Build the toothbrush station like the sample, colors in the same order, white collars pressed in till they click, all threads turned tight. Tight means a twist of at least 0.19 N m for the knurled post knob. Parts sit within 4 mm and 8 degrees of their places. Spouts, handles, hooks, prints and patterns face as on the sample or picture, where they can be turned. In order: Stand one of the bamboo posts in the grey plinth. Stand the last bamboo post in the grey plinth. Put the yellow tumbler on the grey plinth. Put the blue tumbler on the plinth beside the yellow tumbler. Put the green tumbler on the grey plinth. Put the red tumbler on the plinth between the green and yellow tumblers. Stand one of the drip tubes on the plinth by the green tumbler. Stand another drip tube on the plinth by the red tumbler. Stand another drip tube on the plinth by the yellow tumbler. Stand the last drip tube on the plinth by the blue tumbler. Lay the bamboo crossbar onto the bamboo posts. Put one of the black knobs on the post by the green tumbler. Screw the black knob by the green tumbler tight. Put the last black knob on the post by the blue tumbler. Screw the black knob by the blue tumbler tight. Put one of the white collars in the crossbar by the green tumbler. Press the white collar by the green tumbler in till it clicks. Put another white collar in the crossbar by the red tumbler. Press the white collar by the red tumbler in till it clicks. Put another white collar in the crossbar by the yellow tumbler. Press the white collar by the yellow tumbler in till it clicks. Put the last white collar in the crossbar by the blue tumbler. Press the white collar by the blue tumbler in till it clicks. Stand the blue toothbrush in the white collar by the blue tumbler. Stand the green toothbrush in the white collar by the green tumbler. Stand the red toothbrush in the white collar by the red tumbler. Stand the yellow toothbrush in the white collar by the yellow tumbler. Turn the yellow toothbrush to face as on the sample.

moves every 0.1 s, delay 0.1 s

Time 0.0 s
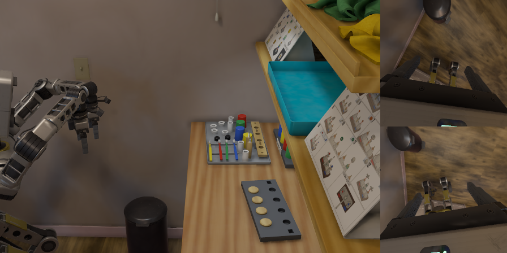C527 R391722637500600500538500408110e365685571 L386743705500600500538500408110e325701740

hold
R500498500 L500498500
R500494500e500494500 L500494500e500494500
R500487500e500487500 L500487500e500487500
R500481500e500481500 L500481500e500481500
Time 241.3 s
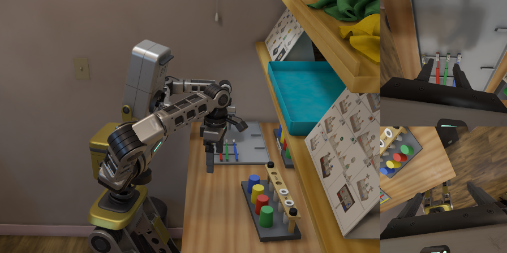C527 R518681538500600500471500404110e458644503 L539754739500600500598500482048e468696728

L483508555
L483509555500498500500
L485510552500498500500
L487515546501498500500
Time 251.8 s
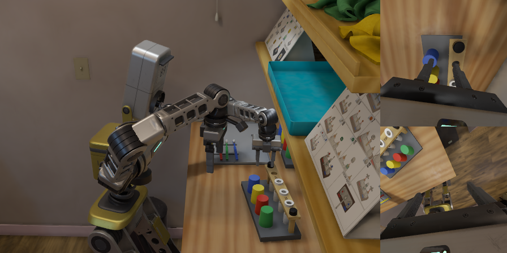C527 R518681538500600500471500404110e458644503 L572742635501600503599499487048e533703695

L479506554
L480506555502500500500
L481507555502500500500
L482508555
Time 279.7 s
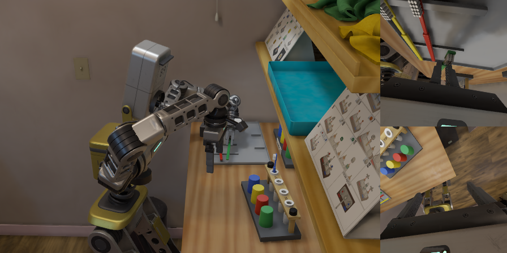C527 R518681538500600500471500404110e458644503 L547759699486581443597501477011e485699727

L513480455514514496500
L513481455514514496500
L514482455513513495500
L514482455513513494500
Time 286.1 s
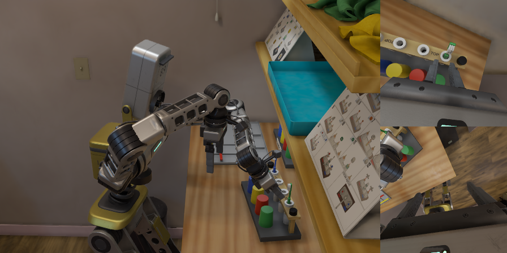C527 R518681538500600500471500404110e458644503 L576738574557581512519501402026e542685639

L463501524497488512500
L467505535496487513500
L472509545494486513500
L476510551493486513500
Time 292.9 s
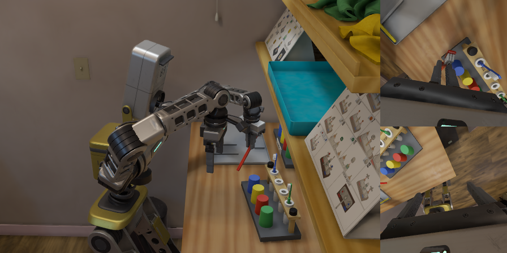C527 R518681538500600500471500404110e458644503 L564730644507599508563502422011e529691700

L520480460508514488500e522477464
L520481460508514488500e518474463
L521482460507514487500
L521484459506514487500
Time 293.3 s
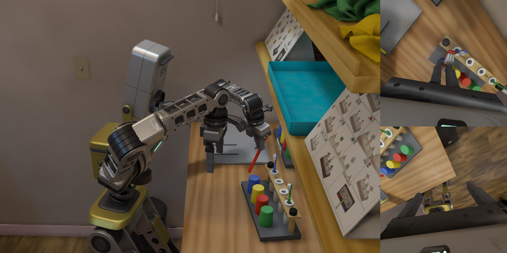C527 R518681538500600500471500404110e458644503 L572721627527595516546502411011e537682684

L520486459506513487500
L520486459505514486500
L521488458505514486500
L520490459504514486500
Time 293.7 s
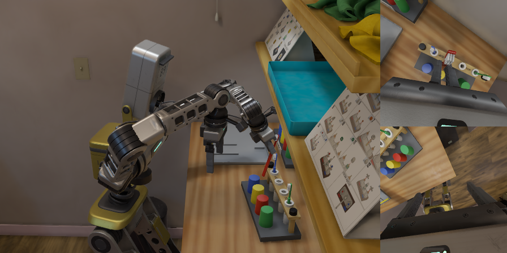C527 R518681538500600500471500404110e458644503 L580715609549586515527501404011e540677669

L518496462503512487500
L515502468502511489500
L511509478501508492500
L506513487500505496500
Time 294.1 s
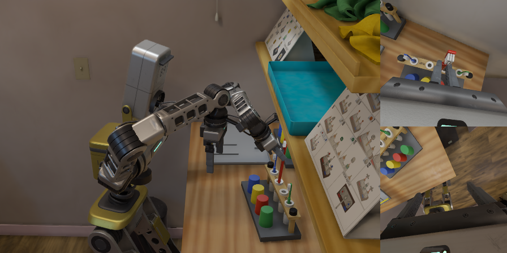C527 R518681538500600500471500404110e458644503 L586714593565576509511502401011e542678660

L503509494500502498500
L501504498
hold
hold
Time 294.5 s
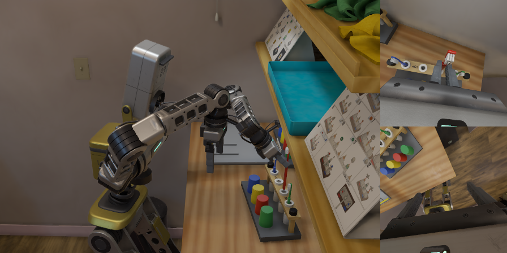C527 R518681538500600500471500404110e458644503 L588717591567574507508502400011e542679659

hold
L501504500
L501508499500499501500
L501510499
L500508500
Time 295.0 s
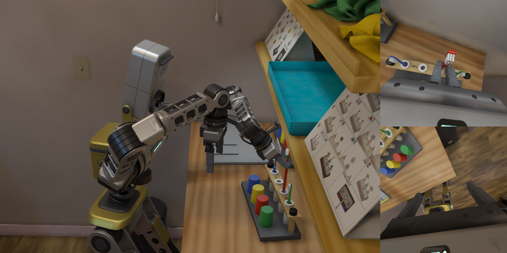C527 R518681538500600500471500404110e458644503 L588720591567574507509502400011e542680658

L500505500
hold
L500501500
hold
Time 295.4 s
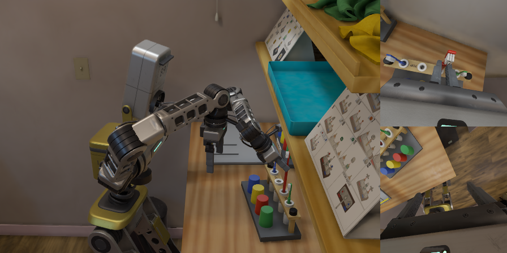C527 R518681538500600500471500404110e458644503 L588722591567574507509502400011e543681658

hold
hold
L500507500
L500516500
L500527500
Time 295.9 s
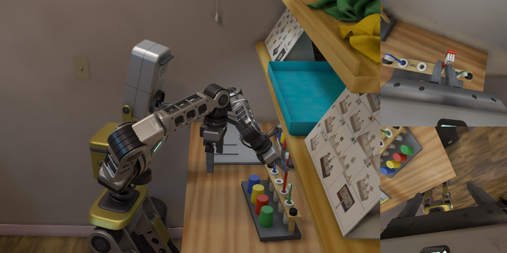C527 R518681538500600500471500404110e458644503 L588725591567574507509502400011e543682658

L500534500
L499538501
L499536501
L500528500
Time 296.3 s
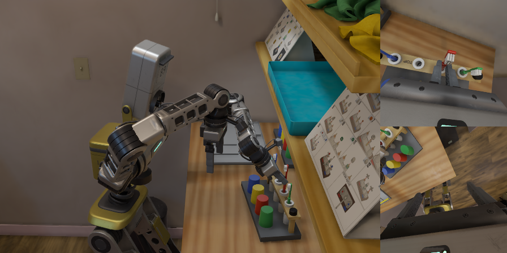C527 R518681538500600500471500404110e458644503 L588740591567574508509502400011e544689658

L500520500
L500510500
L500504500
hold
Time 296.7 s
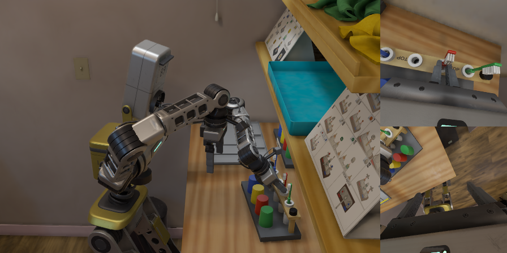C527 R518681538500600500471500404110e458644503 L588745591567574507509502400011e545692658

hold
L500501500500500500515
L500500500
hold
hold
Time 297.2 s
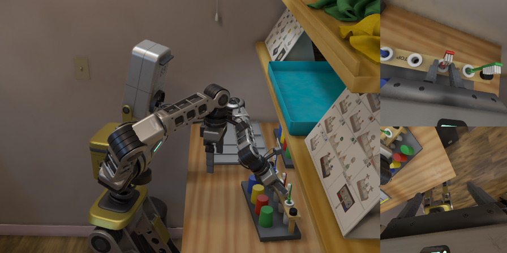C527 R518681538500600500471500404110e458644503 L588745591567574507509502400026e545692658

L499497500
L497492500500500501500
L495489500499499502500
L493489500499498502500
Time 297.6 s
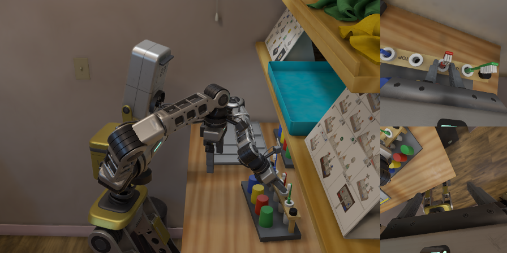C527 R518681538500600500471500404110e458644503 L587743591566575507510501400026e545691658

L487490501499496503500
L479492503499494506500
L473495512498491509517
L470499525497489512500
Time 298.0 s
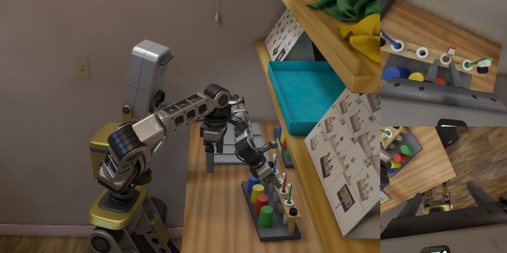C527 R518681538500600500471500404110e458644503 L578739593558580511518501402029e544688659

L470502536496487513500
L471504541496486514500
L472505542495486514500
L473506543494486514500
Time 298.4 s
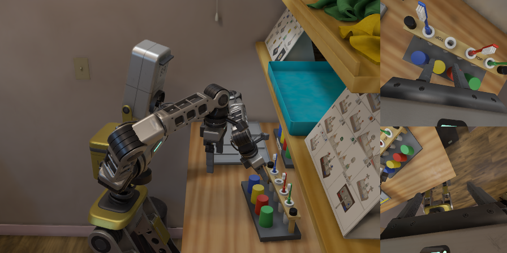C527 R518681538500600500471500404110e458644503 L567740610539591516536501407043e542690673

L474506544493486513500
L475506543493486513500
L476506542492486513500
L476506542492486512500e469507546
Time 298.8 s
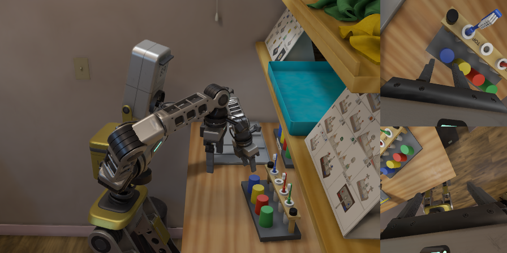C527 R518681538500600500471500404110e458644503 L556743631515598511557500418043e534694693

L476506542491486512500e464505544
L477505541490486511500
L478505542490486511500
L477506541490487510500
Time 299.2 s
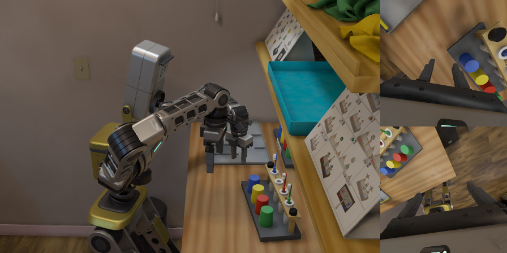C527 R518681538500600500471500404110e458644503 L548745647500600500571500429043e517697712

L478506541489487509500
L479506541489486509500
L479506541488486509500
L480506540488486508500
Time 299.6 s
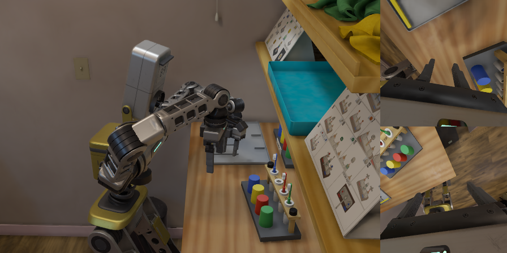C527 R518681538500600500471500404110e458644503 L539748665487598482583500445043e494700725

L481506541488486507500
L481507541487487506500
L481507541487487505500e454506501
L482507541487486505500
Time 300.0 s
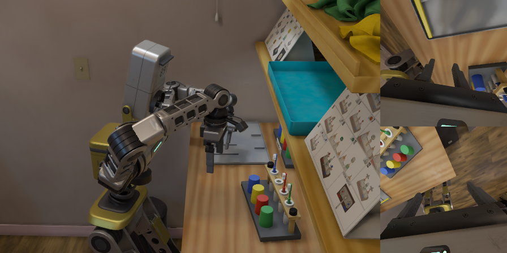C527 R518681538500600500471500404110e458644503 L532750682484591461593500462043e473702729

L483508541486486504500
L483508541486486504500
L483509541486487503500
L483510541486487502500e482507496
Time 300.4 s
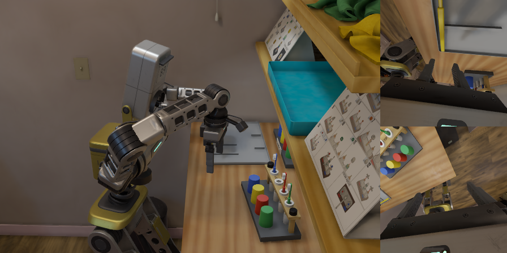C527 R518681538500600500471500404110e458644503 L525754700489579440598501482043e460703728

L485514537488488501500e488509497
L488518531490490501500e494507498
L492519522493492501500e501506500
L496517512496496500500
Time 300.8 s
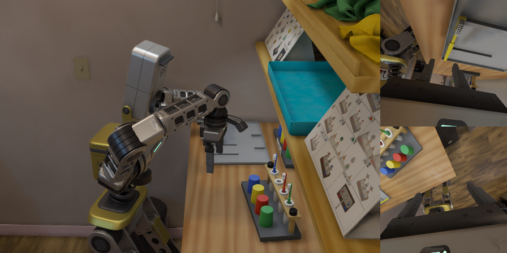C527 R518681538500600500471500404110e458645503 L520760714498568427600501498043e457707727

L499512505
L500505501500500500500
L500501500
hold
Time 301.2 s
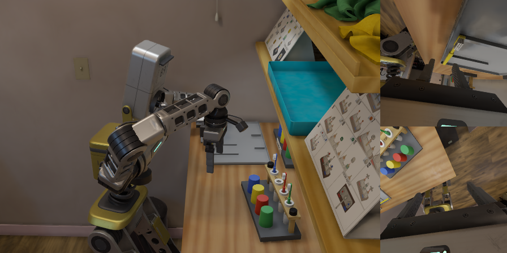C527 R518681538500600500471500404110e458644503 L520764715499567426600500499043e457707727

hold
L501504496
L502509494
L501517495501499500500
L500521498
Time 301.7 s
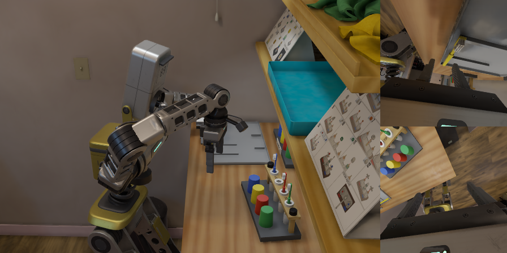C527 R518681538500600500471500404110e458644503 L520766714499568426600501499043e458708727

L500516500500500500500
L501509501500500500465
L501504500500500500500
hold
